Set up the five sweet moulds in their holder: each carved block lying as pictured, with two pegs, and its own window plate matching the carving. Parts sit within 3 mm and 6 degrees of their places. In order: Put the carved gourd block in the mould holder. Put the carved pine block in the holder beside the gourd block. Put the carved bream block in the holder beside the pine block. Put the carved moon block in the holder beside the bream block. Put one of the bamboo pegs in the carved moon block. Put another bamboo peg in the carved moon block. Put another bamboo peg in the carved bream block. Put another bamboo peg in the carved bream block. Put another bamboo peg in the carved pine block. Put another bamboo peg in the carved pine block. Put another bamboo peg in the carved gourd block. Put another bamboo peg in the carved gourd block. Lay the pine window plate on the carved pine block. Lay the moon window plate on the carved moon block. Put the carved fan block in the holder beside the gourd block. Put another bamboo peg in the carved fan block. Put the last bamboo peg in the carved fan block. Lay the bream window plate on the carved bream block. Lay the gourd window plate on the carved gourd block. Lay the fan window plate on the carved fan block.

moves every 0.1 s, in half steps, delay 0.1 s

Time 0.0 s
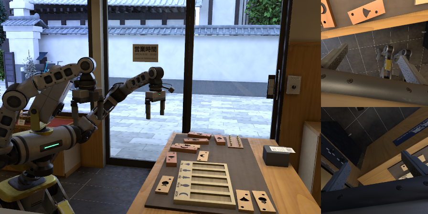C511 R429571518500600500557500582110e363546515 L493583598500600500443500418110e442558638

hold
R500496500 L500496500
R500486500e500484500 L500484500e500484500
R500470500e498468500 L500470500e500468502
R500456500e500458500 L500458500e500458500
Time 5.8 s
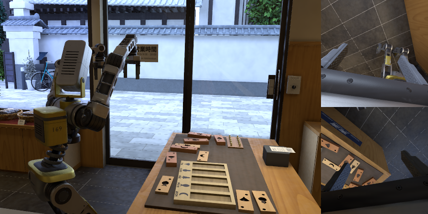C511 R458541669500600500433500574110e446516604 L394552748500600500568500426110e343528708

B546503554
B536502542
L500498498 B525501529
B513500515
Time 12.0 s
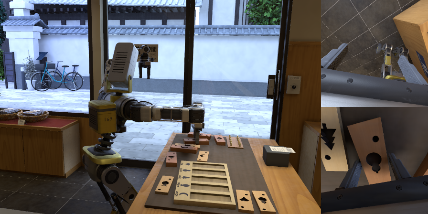C511 R556638674500600500495500600060e544580603 L470552796500600500555500416110e413528764

R500500500500500500460
R500500500500500500490
R500488500500500500490
R500468500500500500490
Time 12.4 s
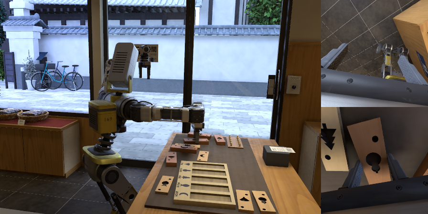C511 R556638674500600500495500600051e544580603 L470552796500600500555500416110e413528764

R500440488
R499418467498500500500
R499424433498502500500
R498456396498506500500
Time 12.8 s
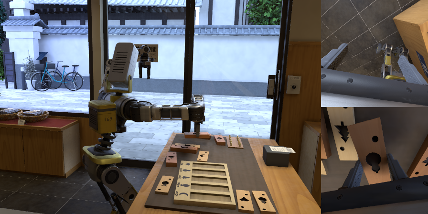C511 R556627671501600500495500600051e543576600 L470552796500600500555500416110e413528764

R499484370496508499500
R500496364496506499500
R500498364496506499500
R498500362496508499500
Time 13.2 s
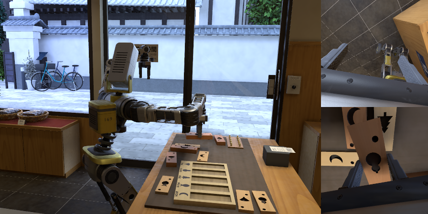C511 R556621642501600498500502600051e534576578 L470552796500600500554500416110e413528764

R498500364496508499500
R498500364496506501500
R500498364496506499500
R500498364496506499500e412518445
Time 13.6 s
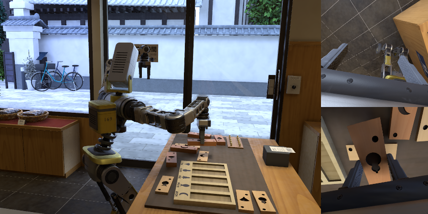C511 R556621612501600496505504600051e516580559 L470552796500600500555500416110e413528764

R500498364496506499500e418520458
R500498364496508499500e426520468
R500500364496508499500e429502472
R498500364496508499500e431476477 Le500498500
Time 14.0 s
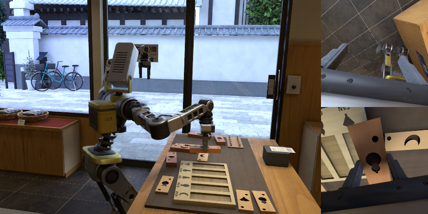C511 R555620583502600494511506599051e498584549 L470552796500600500554500416110e413528764

R499506370494506499500e438468484
R500520385494506499500
R501534417
R500542460
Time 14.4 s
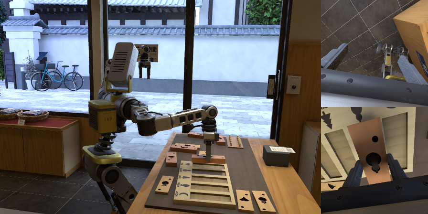C511 R554624557501600491515509598051e485579545 L470552796500600500554500416110e412528764

R502534490
R500518500
R500504502
hold
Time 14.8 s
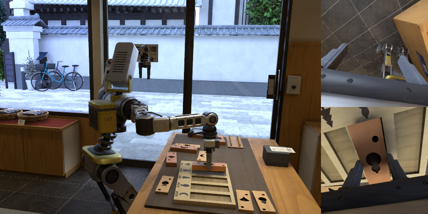C511 R554629554502600491515509598051e483579545 L470552796500600500555500416110e412528764

hold
R504506503500500498500
R506512501
R504514501
R502512500
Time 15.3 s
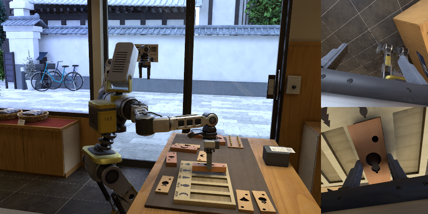C511 R555630554503600491515509598051e483579545 L470552796500600500555500416110e412528764

R499508504
R497504506
R497506504502500500500
R498510500506500501500
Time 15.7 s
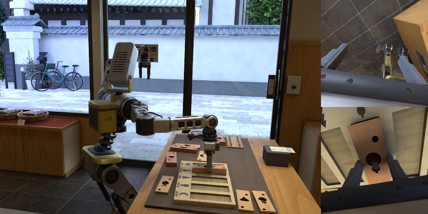C511 R555633554503600490515509598051e483579545 L470552796500600500555500416110e412528764

R500512498512500502500
R503510496516500503500
R502506498512500502500
hold
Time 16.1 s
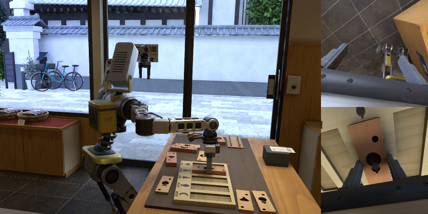C511 R555635554501600498515501599051e483580545 L470552796500600500555500416110e412528764

R500500500
hold
R500500500500502500510
R500500500500500500509
